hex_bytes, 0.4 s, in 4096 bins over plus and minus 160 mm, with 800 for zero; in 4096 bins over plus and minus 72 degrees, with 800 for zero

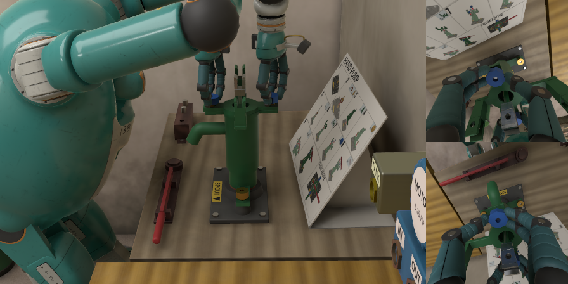R -26 504 1264, 1 100 1, 30 -1 96, 24, tips 0 -21 145, 12 20 146, -12 20 146. L 105 504 1256, 0 100 1, -45 1 -89, 23, tips 0 20 145, 12 -20 146, -12 -22 146. Base. Camera 757, -2 44 90, 100 4 0

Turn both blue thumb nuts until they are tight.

8128048018027FCAA3ED88008008008008008008008008007F88038027FD808AA7EF2800800800800800800800800800800800800
